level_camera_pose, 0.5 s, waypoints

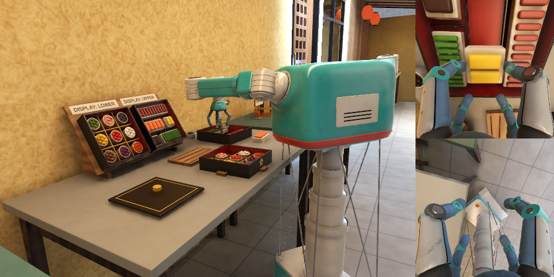R 612 295 1575, 1 100 0, 45 0 -89, 80, tips 0 -47 123, 47 0 123, 0 46 123, -46 0 123. L 45 317 1581, -1 100 -1, 99 1 12, 69, tips 0 44 123, 44 0 123, 0 -38 123, -38 0 123. Base. Camera 1188, -1 24 97, 100 4 0
R653574644501600500545500411080t500500500i500500500m500500500r500500500 L511579645499600499599501512069t500500500i500500500m500500500r500500500 B500500500

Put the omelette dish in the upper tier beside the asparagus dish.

R653574644501600500545500411079r501500500 L504579636499600499599501512046t500487498i482501497m500512497r512500497
